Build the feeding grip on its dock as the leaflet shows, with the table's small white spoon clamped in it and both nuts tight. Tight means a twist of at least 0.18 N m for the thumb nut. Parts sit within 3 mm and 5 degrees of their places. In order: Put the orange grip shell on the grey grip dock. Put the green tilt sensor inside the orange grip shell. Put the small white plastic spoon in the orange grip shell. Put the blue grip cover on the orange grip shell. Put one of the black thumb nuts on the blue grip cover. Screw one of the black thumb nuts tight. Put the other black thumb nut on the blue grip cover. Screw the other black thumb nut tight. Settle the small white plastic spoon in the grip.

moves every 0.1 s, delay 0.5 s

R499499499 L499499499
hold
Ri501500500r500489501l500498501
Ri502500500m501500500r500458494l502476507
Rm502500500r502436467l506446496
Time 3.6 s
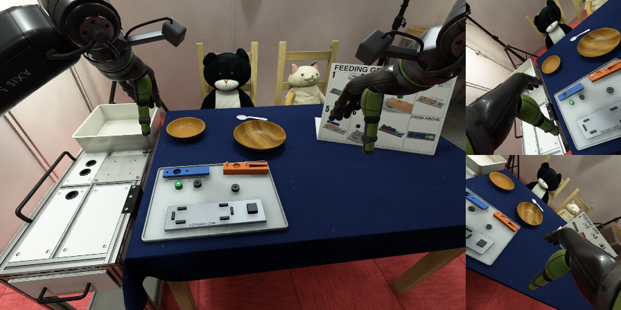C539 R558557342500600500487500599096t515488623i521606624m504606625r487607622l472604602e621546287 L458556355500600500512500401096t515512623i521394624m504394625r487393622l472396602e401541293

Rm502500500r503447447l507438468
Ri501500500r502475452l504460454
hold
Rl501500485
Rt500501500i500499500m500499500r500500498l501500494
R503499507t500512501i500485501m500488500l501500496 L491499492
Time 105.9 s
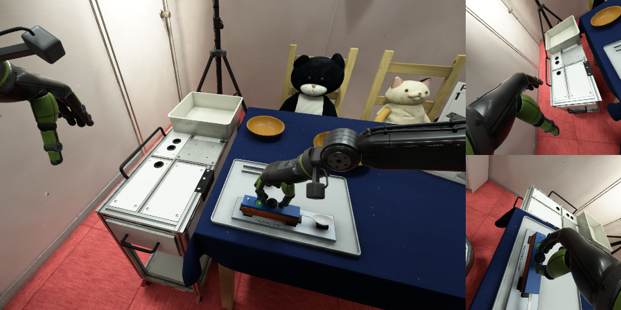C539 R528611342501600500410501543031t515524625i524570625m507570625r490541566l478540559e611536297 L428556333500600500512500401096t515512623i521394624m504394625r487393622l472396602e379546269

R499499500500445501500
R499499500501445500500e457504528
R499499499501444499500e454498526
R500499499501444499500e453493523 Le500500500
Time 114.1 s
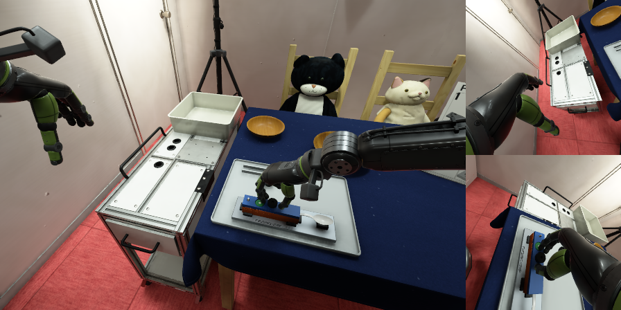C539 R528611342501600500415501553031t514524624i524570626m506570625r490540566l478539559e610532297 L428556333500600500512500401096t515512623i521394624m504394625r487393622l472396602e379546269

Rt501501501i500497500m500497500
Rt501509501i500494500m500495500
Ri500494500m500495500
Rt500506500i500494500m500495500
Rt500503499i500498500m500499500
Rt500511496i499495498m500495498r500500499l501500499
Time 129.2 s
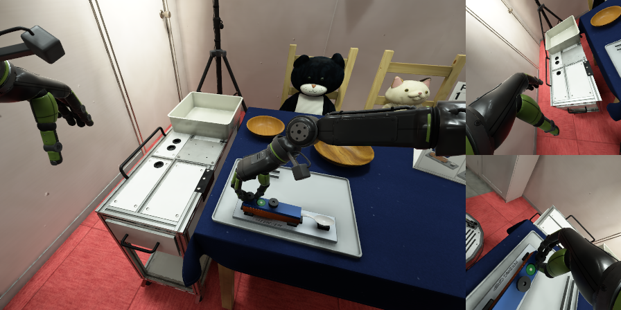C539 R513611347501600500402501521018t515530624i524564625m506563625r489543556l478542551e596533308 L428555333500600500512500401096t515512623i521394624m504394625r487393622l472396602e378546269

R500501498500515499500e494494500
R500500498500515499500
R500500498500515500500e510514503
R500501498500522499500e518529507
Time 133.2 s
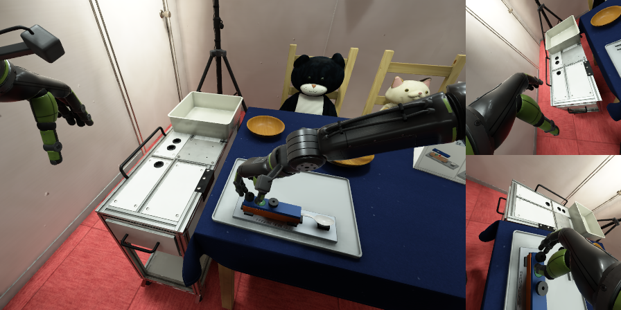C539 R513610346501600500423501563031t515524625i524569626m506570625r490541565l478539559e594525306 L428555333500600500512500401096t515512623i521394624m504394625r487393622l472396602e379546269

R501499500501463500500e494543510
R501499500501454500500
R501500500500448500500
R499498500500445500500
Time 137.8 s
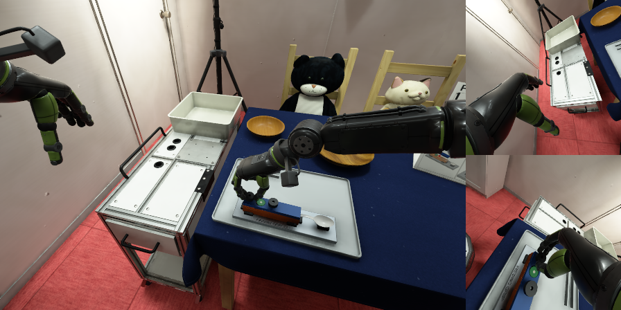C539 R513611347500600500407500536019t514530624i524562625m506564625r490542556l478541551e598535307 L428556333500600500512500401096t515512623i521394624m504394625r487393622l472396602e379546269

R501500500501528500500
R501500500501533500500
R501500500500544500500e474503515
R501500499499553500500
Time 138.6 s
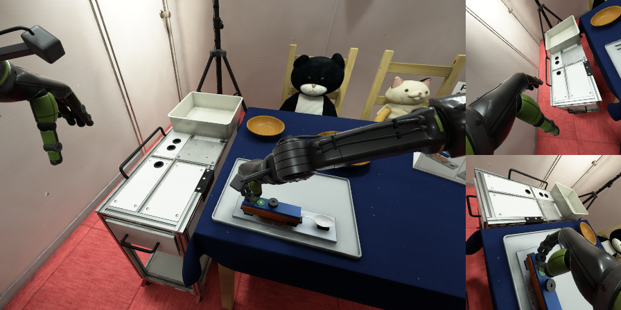C539 R513611346500600501461499592018t515530625i524563625m506564625r490542556l478541551e593531309 L428555333500600500512500401096t515512623i521394624m504394625r487393622l472396602e379546269

R501500499499559499500e458513509
R501500498499550499500
R501500497499527499500
R501500497499508500500
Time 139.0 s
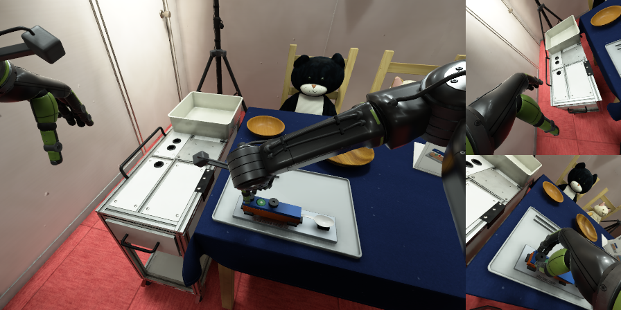C539 R513610347500600502543498590018t515530625i524563625m506564625r490542556l478541551e575531316 L428556333500600500512500401096t515512623i521394624m504394625r487393622l472396602e379546269

R501500498
hold
Rt501507498i499496499m500497499
R501500499500498500500t500501500i500499500m500499500
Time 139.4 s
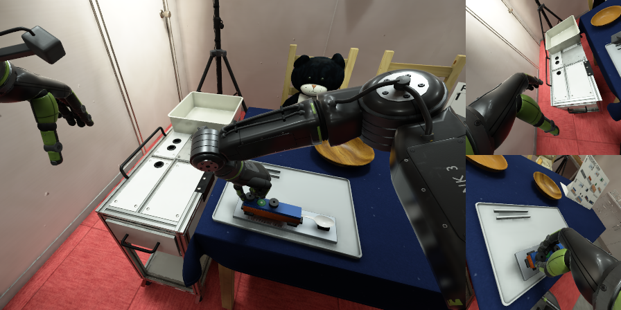C539 R513610347501600502593498536018t515530625i524563625m506564625r490542556l478541551e558536320 L428556333500600500512500401096t515512623i521394624m504394625r487393622l472396602e379546269

R501499499500493500500t500498500i500502500m500502500
R502499499500484500500t500496500i500504500m500504500
R502499500500473500500t500493500i500506500m500507500r500499501l500499501
R502498500500459500500t499494500i500506500m500505500r500497503l501498503e525487494
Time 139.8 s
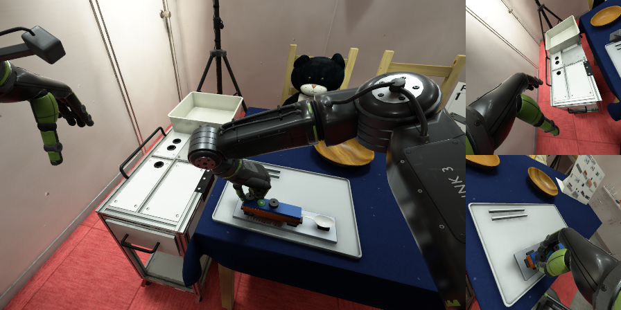C539 R512610346501600502594498534018t516530625i524563625m506564625r490542556l478541551e557537320 L429556333500600500512500401096t515512623i521394624m504394625r487393622l472396602e379546269

R501498499500449501500t499497500i500503500m500502500r500498506l501498505
R501498499500445501500e543491489
R501499499500445501500m500499500r500500503
R501499499500445501500t500501500r500500502l500501503e549499484
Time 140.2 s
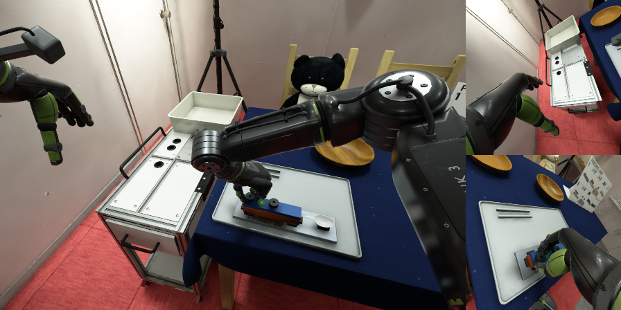C539 R513610346501600501587498549024t516527625i524566625m506567625r490542556l478541551e559536320 L428556333500600500512500401096t515512623i521394624m504394625r487393622l472396602e379546269

R501499499500445501500r500500502l500500504
R501498500501447501500r500500502l500500503e541502481
R502499500500451501500r500500502e526494483
R501499500500461501500r500500502
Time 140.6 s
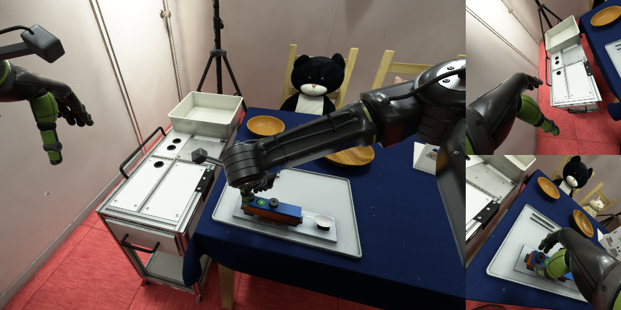C539 R513610347501600501530499595032t515523625i524570625m506570625r490540562l479539556e573531317 L428555333500600500512500401096t515512623i521394624m504394625r487393622l472396602e379546269

R500498500500471501500
R501498501500475501500
R501498502500475501500e507508499
R501498501501474500500e512526502
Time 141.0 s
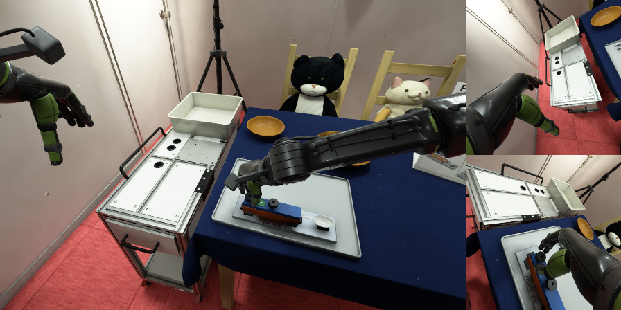C539 R513611346501600500452500588031t515524625i524570625m506570625r490540564l478539559e592532310 L428556333500600500512500401096t515512623i521394624m504394625r487393622l472396602e378546269

R501499500501473500500e514538503
R502499500500472500500e510542504
R502499500500471500500e503540506
R501499500500465500500
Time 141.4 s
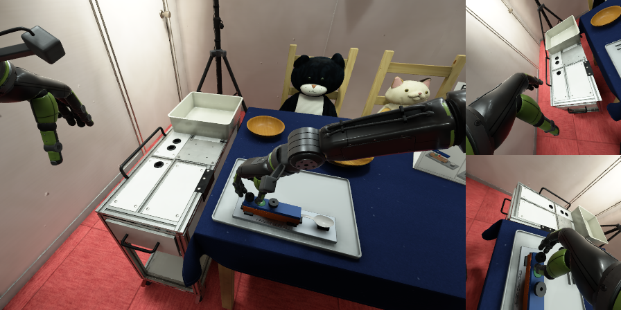C539 R513611347501600500418501558031t515524625i524570625m506570625r490540566l478539559e596529306 L428556333500600500512500401096t515512623i521394624m504394625r487393622l472396602e379546269

R500500500500458500500
R500500499500452500500
R500499499500448500500e462512520
R500499500500445500500
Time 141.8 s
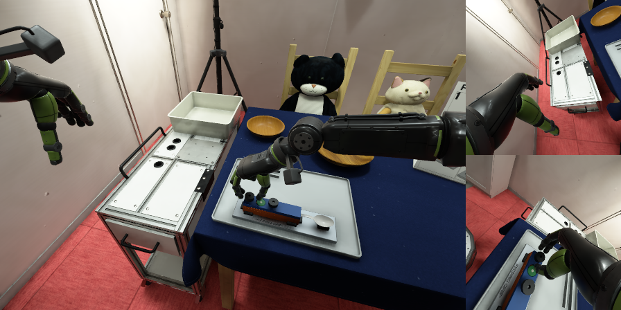C539 R513610347501600500402501521031t515524625i524570625m506570625r490540566l478539559e600542307 L428555333500600500512500401096t515512623i521394624m504394625r487393622l472396602e379546269

R499499500500444500500e448503519
R499500499500444500500
R500499499501444499500e448498511
R501499499501444499500e450492508
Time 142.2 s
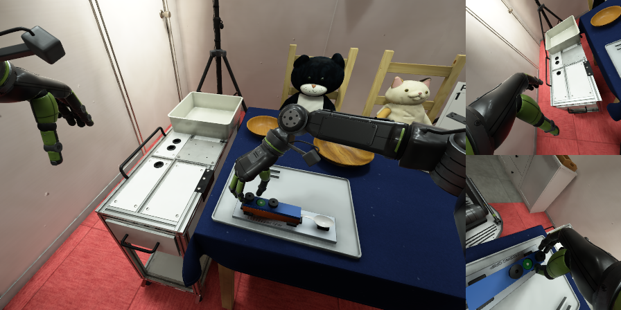C539 R513611347501600500409501458031t515524625i524570625m506570625r490540566l478539559e594554313 L428556333500600500512500401096t515512623i521394624m504394625r487393622l472396602e379546269

R501499500501444499500e455484504
R501499500501444499500
R501499500502444499500e476486499
R501499500502455499500
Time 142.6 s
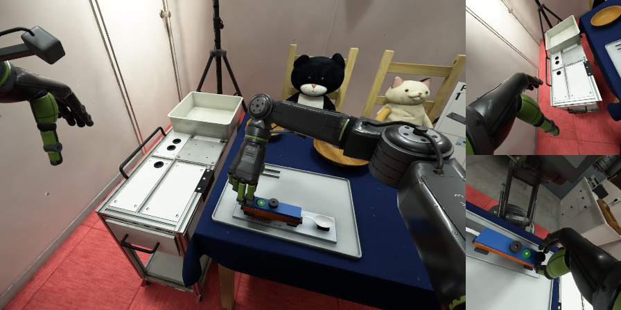C539 R513610346500600500470500405031t515524625i524570625m506570625r490540566l478539559e573557320 L428556333500600500512500401096t515512623i521394624m504394625r487393622l472396602e379546268

R502499500501476499500
hold
hold
hold
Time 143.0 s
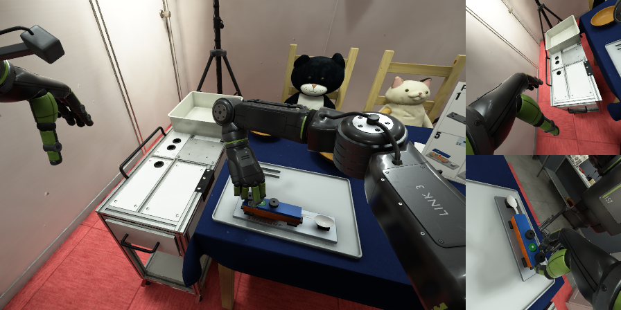C539 R513610346500600500550499413031t515524625i524570625m506570625r490540566l478539559e556552322 L428556333500600500512500401096t515512623i521394624m504394625r487393622l472396602e379546269

Rt500507500i500495500m500495500
hold
Ri500494500m500495500
Rt500502500i500495500m500495500
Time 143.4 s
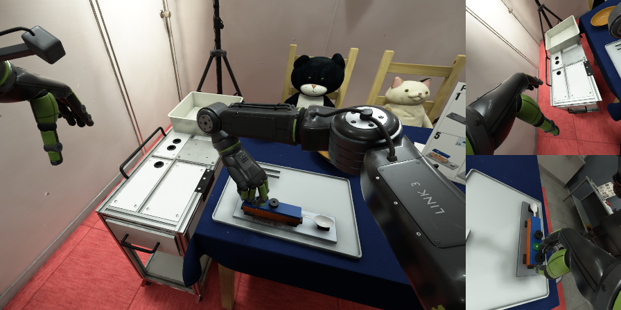C539 R513610346501600500574499433031t515524625i524570625m506570625r490540566l478539559e552549322 L429556333500600500512500401096t515512623i521394624m504394625r487393622l472396602e379546269

Rt500505498i500499499m500499499
Rt501509497i499498499m500497498r500501498l500500498
Rt501512496i499497498m500497498r500500497l501500497
Rt501511497i499496499m500495498
R501499499501511500500i499495499r500500497l501501497
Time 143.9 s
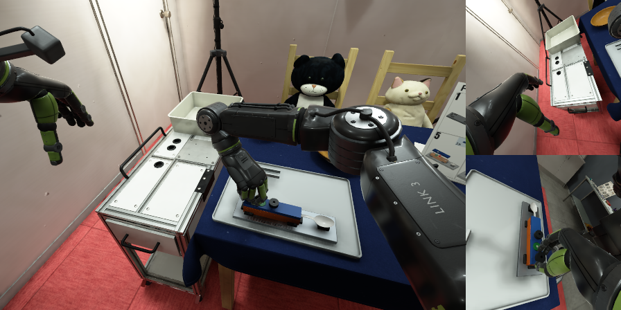C539 R513610347501600501574499433022t515529625i524565626m506566625r490540566l478539559e552549322 L428556333500600500512500401096t515512623i521394624m504394625r487393622l472396602e379546269

R501499499501533500500r500500497e505505501
R501500500500550500500l500500498
R501500500500556500500r500500497l500500498e523508500
R501499499500557500500l500500498
R502499499500558501500r500501497l500501498e544501496
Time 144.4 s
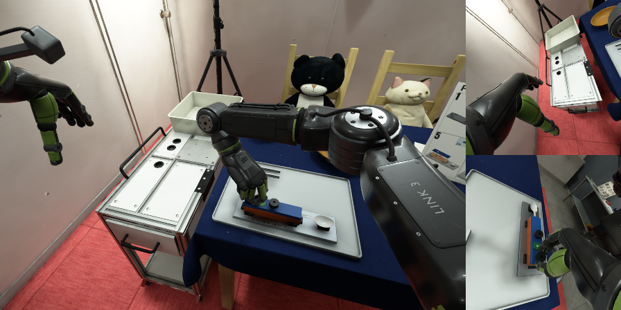C539 R513610347501600501574499433019t515531624i524564625m507565625r490540563l479539557e552549322 L428556333500600500512500401096t515512623i521394624m504394625r487393622l472396602e379546269

R502499499501558501500
R501499499501558500500
R501499499500558501500r499501499l500501499e554495482
R501499499501558501500
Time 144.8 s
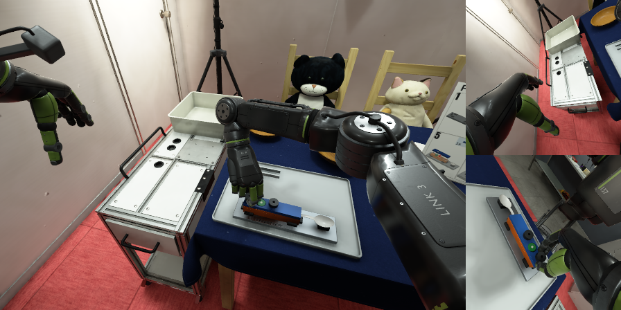C539 R513610347502600501519501402019t515531624i524564625m507565625r491540560l479540554e558552322 L428556333500600500512500401096t515512623i521394624m504394625r487393622l472396602e379546269

R501499499501555501500e543486478
R500499499501549501500r500501499
R500499499500545501500e519473484
R499499498500537501500
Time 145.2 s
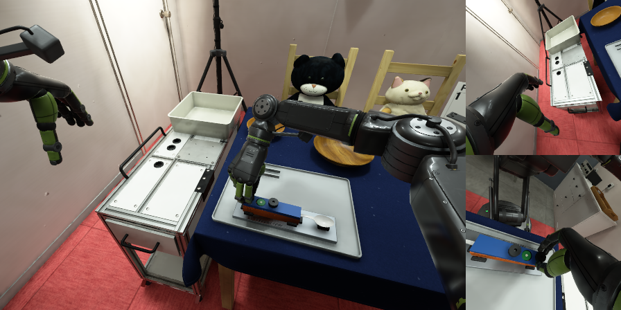C539 R513611347503600501438502422019t515531624i524564625m507565625r491541557l479541552e579552319 L428555333500600500512500401096t515512623i521394624m504394625r487393622l472396602e379546269

R499499498500529501500e498468493
R499500499500525500500
R499500499500524500500
R499500498500523500500e488475497
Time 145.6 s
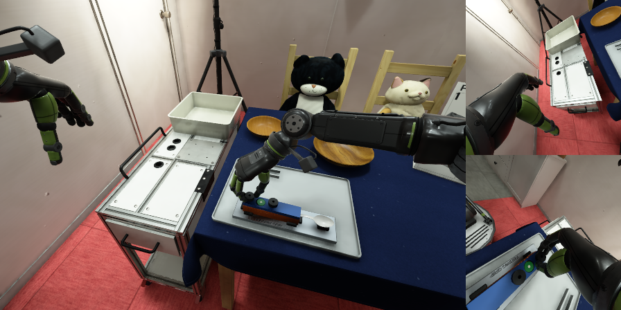C539 R513611347502600500400502491019t515531624i524564625m507565625r490542557l478542551e597546311 L428556333500600500512500401096t515512623i521394624m504394625r487393622l472396602e378546269

R500500498500524500500e495495500
R500500499500526500500e504513503
R500499500500528500500e507524506
R501499500500529500500e503528508
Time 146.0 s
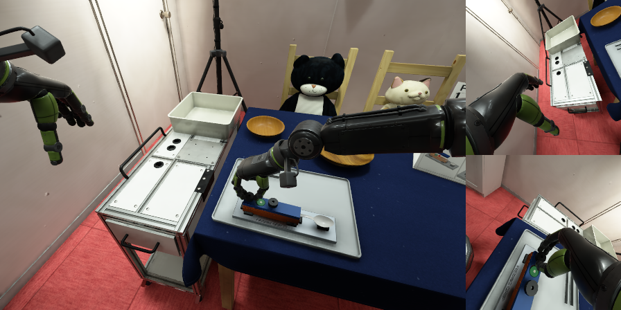C539 R513611347501600500407501538019t515530624i523564625m507565625r490542556l478542551e597533307 L428556333500600500512500401096t515512623i521394624m504394625r487393622l472396602e378546269

R501499500500535500500
R501500500500544500500
R500499500500551499500
R500499500500556499500
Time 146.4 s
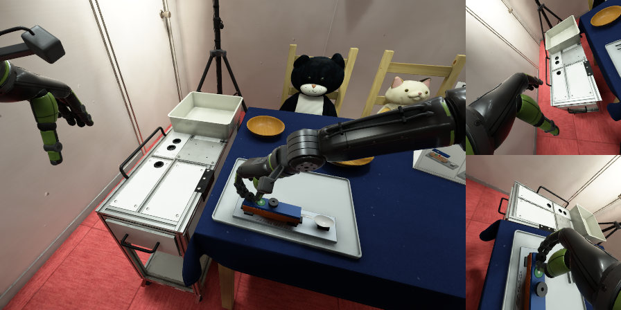C539 R513611346501600501426500568019t514530624i523563625m507565625r490542556l478542551e595529306 L428556333500600500512500401096t515512623i521394624m504394625r487393622l472396602e379546269

R500500499500559499500e447503520
R500500499500559499500e445499515
R501500499500559499500
R501500498500559499500t503511497r500501499e455506508
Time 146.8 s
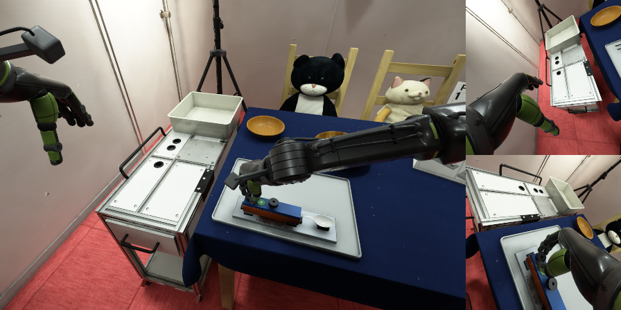C539 R513611346500600501470499595019t514530624i523564625m507565625r490542556l478542551e592536311 L428556333500600500512500401096t515512623i521394624m504394625r487393622l472396602e379546269

R501500498499550499500e462501504
R501499498499527499500
R501499498499508500500
hold
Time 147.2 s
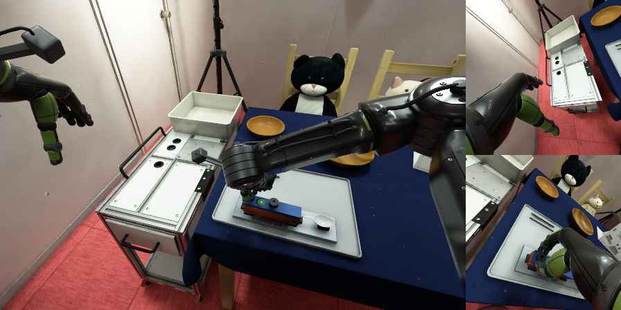C539 R513611347500600502551498586019t514530624i523563625m507565625r490542556l478542551e572536319 L428556333500600500512500401096t515512623i521394624m504394625r487393622l472396602e379546269

hold
R501499499500500500500
Rt501506499i500497499m499497499
R501499499500498500500t500501500i500499500m500499500
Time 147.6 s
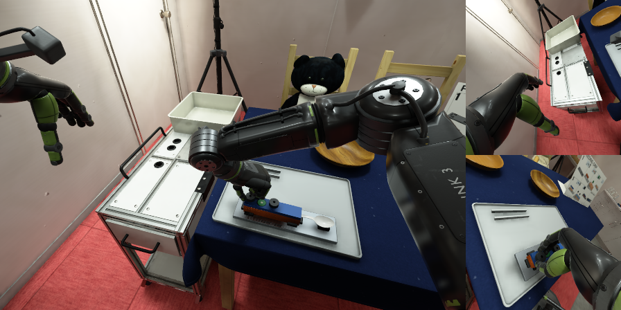C539 R513611347502600502594498535019t515531624i524564625m507565625r490543556l478542551e558538320 L429556333500600500512500401096t515512623i521394624m504394625r487393622l472396602e379546269

R501499499500493500500t500498500i500502500m500502500
R501498500500485500500t500496500i500504500m501504500
R502498500500473500500t500496500i500504500m500505500e515489496
R502498500500459501500
R501499499500449501500t500498500i500502500m500501500r500498504l500499501
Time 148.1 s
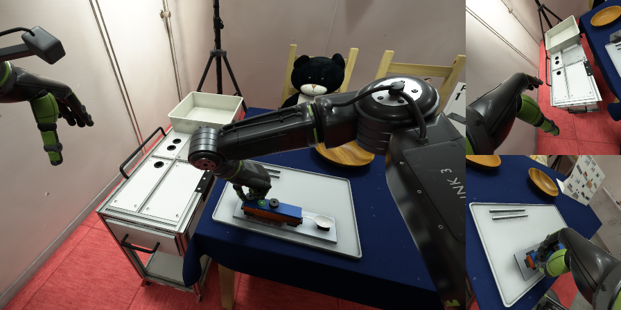C539 R513611346502600502594498534019t516530624i524564625m507565625r490543556l478542551e558538320 L428556333500600500512500401096t515512623i521394624m504394625r487393622l472396602e379546269

R501499499500445500500t500498500l500498505e542492490
R501499499500445500500r500498507l500499504
R501498499500445501500l500499503e549498483
R501499499500445501500l500500502
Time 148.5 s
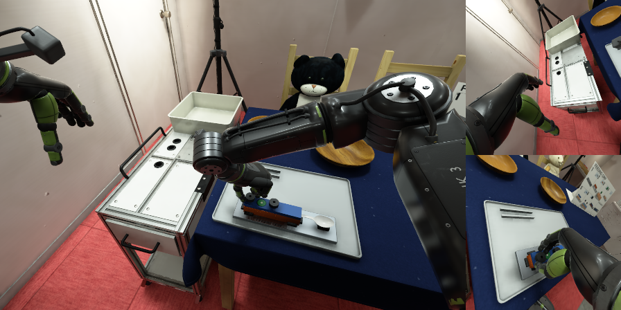C539 R513610347502600502583498555026t516527624i524567625m507568625r490543556l478542551e561535320 L428556333500600500512500401096t515512623i521394624m504394625r487393622l472396602e379546269

R501499500500447501500r500500502e540503481
R501499500500452501500r500500502l501500502e526494483
R501498500500461501500r500500502
R501498500500470501500r500500502l500500502e505491493
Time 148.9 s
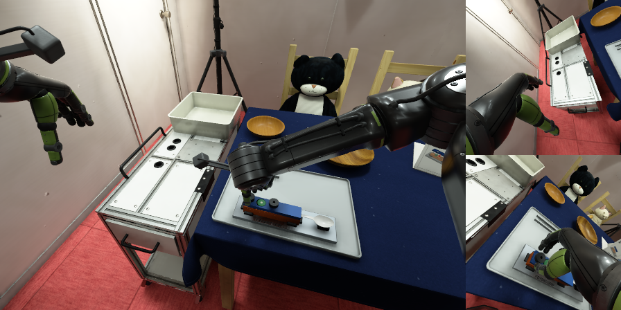C539 R513611347501600501509499600030t516524624i524569625m507570625r490541561l478540555e584532314 L428556333500600500512500401096t515512623i521394624m504394625r487393622l472396602e379546269

R501499501500474501500l500500502
R500498501500475501500e507512500
R501498501501474500500e514530502
R502499500501472500500l501499500e513541504
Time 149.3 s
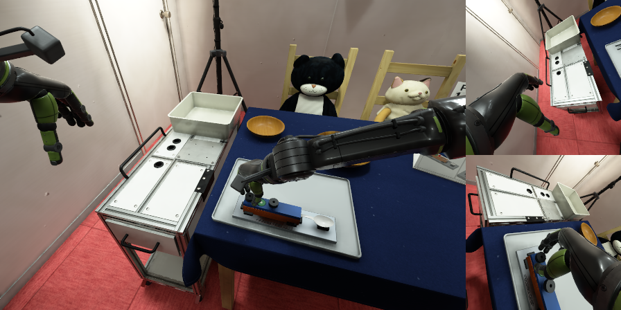C539 R513611346502600500444501583030t515524624i524569625m507570625r490541564l478540557e594531308 L428556333500600500512500401096t515512623i521394624m504394625r487393622l472396602e378546269

R502499500500470500500e508542505
R502500500500469500500e500539507
R501499500500464500500
R500499500500457500500
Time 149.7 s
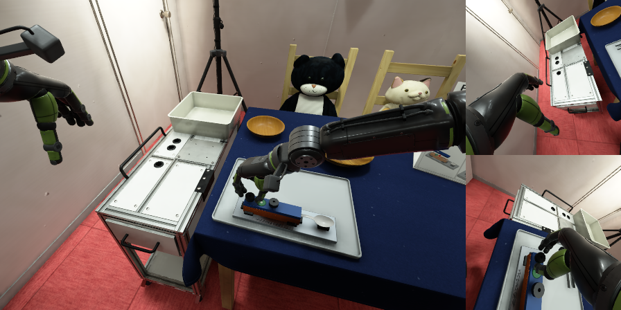C539 R513610347501600500415501553030t516524624i524569625m507570625r490541566l478540559e597531306 L428555333500600500512500401096t515512623i521394624m504394625r487393622l472396602e379546269

R500499500500451500500
R500500499500447500500e460511521
R500500499500445500500
R499499500500445499500e447501519
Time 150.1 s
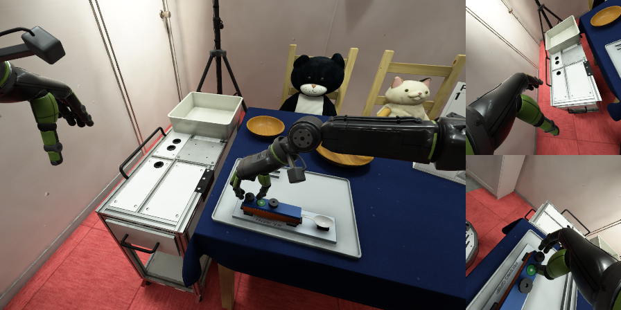C539 R513611347501600500401501513030t516524624i524569625m507570625r490541566l479539559e600548308 L428556333500600500512500401096t515512623i521394624m504394625r487393622l472396602e378546269

R499499499501445499500
R500499499501444499500e449497510
R500499499501444499500e451491507
R500499500501444498500e456485503
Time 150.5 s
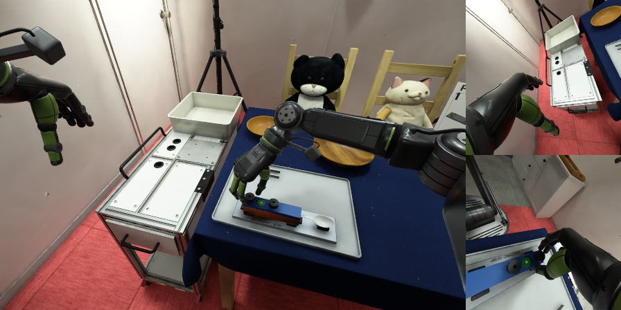C539 R513611347501600500416501445030t515524624i524569625m507570625r490541566l479539559e588556315 L428556333500600500512500401096t515512623i521394624m504394625r487393622l472396602e379547269

R501499500501444498500
R502499500501445499500e477485499
R502499500501459499500
R502498500501481499500
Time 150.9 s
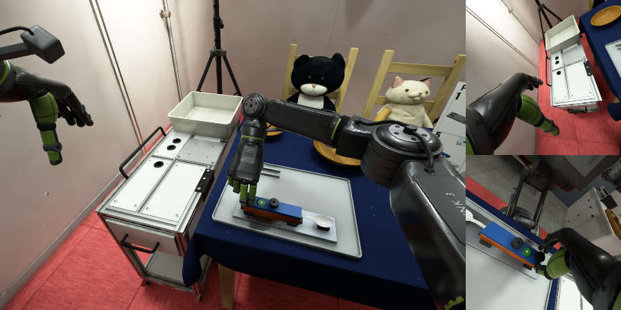C539 R513610346500600500483500401030t515524624i524569625m507570625r490541566l479539559e567556322 L428556333500600500512500401096t515512623i521394624m504394625r487393622l472396602e379546269

R502499500501495499500
hold
Rt500501500i500499500
Rt500505500i500495500m499496500
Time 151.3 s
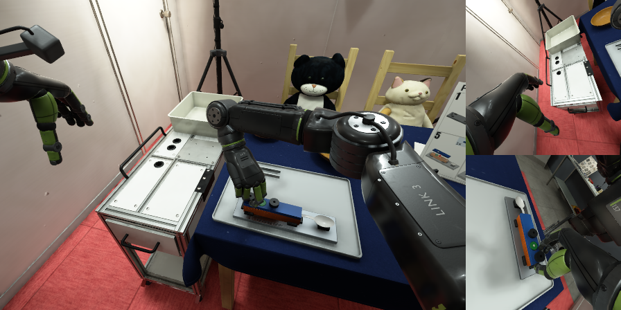C539 R513610346501600500561500421030t515524624i524569625m507570625r490541566l479539559e553551322 L428556333500600500512500401096t515512623i521394624m504394625r487393622l472396602e379546269

hold
Rt499505500i500495500m500496500
Rt499504500i500495500m500496500
Rt500499500m500496500
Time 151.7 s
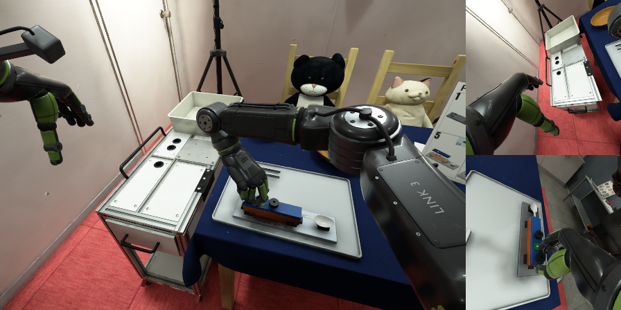C539 R513610347502600501574499432030t515524624i524569625m507570625r490541566l479539559e552549322 L429556333500600500512500401096t515512623i521394624m504394625r487393622l472396602e379546269

Rt500503499i499499500m500499500
Rt501508498i499498499m500498499r500500498l500501498
Rt501513496i499497498m500497498r500500497l500500497
R501500499500514500500t501512497i499496498
R501501499500537501500t501512497i499494498m500495498r500500497l501500498e507506501
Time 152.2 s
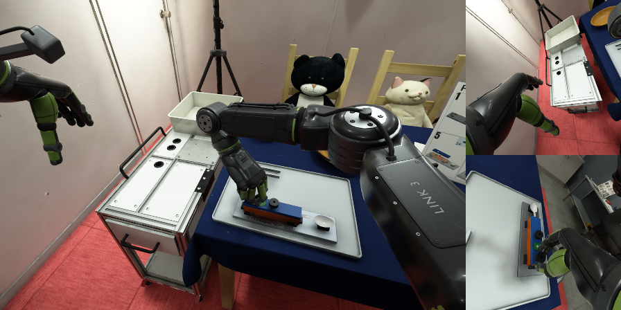C539 R513610347502600501574499432021t515529625i524564626m506565625r490541566l479539559e552549322 L428556333500600500512500401096t515512623i521394624m504394625r487393622l472396602e379546269

R502501499500552501500t501510497m500494498r500500497l501501498
R502500499500556500500l501501498
R501500499500557500500r500500497l500500498e536507498
R501500499501557501500l500500498
R501500500501557501500e550498491
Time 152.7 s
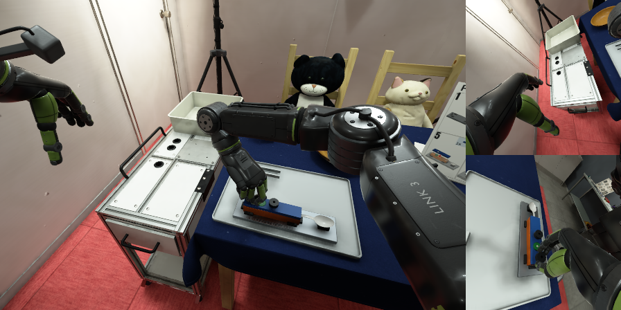C539 R513610347502600502568499427019t515531624i524564625m506565625r490540563l479539557e552550322 L428556333500600500512500401096t515512623i521394624m504394625r487393622l472396602e379546269

R501500499500557501500r500501497l500501498
R501500499500558501500
R501500500501558501500e551490478
R501500499501554501500
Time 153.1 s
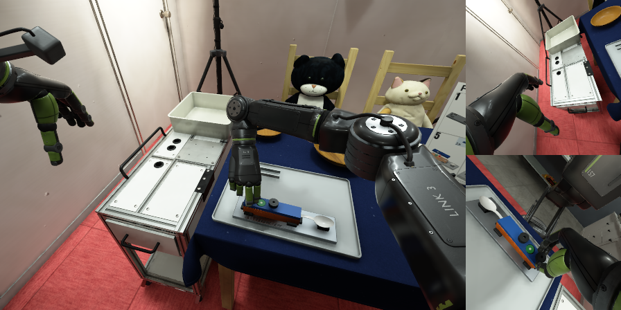C539 R513611347503600501494501400019t515530624i524563625m506565625r490540560l479540554e563553322 L428556333500600500512500401096t515512623i521394624m504394625r487393622l472396602e379546269

R501500499501548501500t502511498r499501499l500501499e530480481
R500500499501543501500
R500500498500535501500
R500500498500527501500e499470493
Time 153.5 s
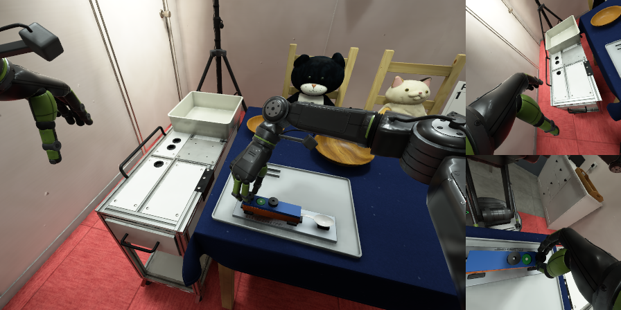C539 R513610347502600500421502439019t515530624i524563625m506565625r491541557l479540552e585551317 L428555333500600500512500401096t515512623i521394624m504394625r487393622l472396602e379546269

R500500498500524500500
R500500498500523499500
R500501498500523499500e485472498
R500501498499523500500e492489500
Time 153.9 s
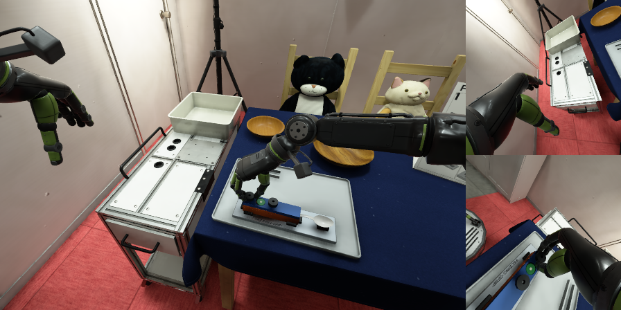C539 R513611347501600500400501509019t515530624i524563625m506565625r490542556l478541551e598544309 L428556333500600500512500401096t515512623i521394624m504394625r487393622l472396602e379547269

R500501498499524500500e503509502
R501500499500526500500e507522505
R502500500501526500500e506526506
R501500500500531500500e498527510
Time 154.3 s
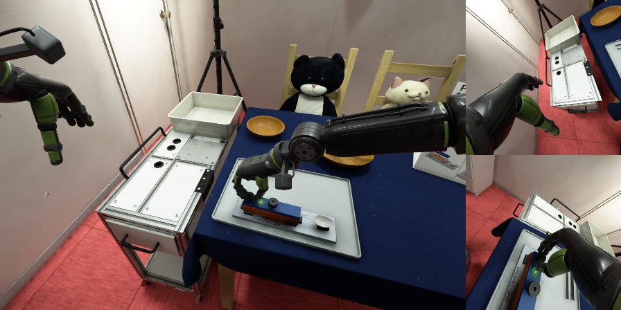C539 R513611347501600501411500545019t515530624i524563625m506565625r490542556l478542551e596530306 L428556333500600500512500401096t515512623i521394624m504394625r487393622l472396602e379546269

R501500500500542500500
R501500500500550500500
R501500499500555499500e456501521
R501501499500558499500
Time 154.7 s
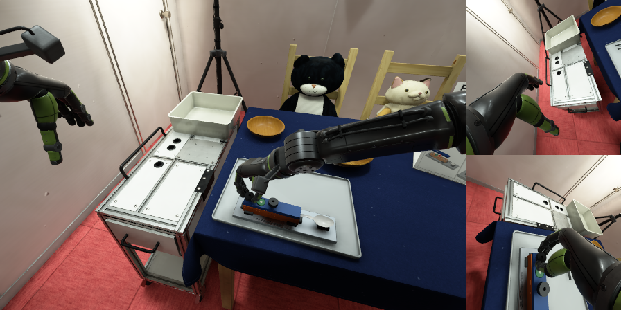C539 R513611347501600501436500576019t515530624i523563625m506565625r490542556l478542551e596533308 L428556333500600500512500401096t515512623i521394624m504394625r487393622l472396602e379547269

R501501499500558499500e446500517
R501500498499558499500e449502513
R501500498499558499500e453504509
R501501498499551499500e462500504
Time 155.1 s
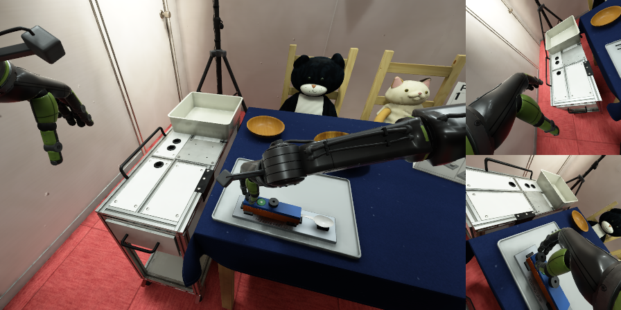C539 R513611347500600501483499599019t515530624i524563625m506565625r490542556l478542551e590538313 L428556333500600500512500401096t515512623i521394624m504394625r487393622l472396602e379546269

R501500498500529499500
R501500498500510500500
hold
hold
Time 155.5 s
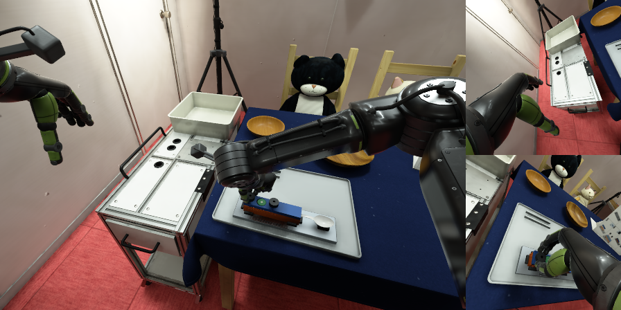C539 R513611347500600502563498578019t515530624i524563625m506565625r490542556l478542551e569538320 L428556333500600500512500401096t515512623i521394624m504394625r487393622l472396602e379546269

R501500498499498500500t501508498i500497499m500497499r500501500
R501500498499495500500t500502500i500499500m500499500r500501500
R501499499499487500500t500498500i500501500m500502500r500499500
R502499499500476500500t499496500i500503500m500504500r500499500
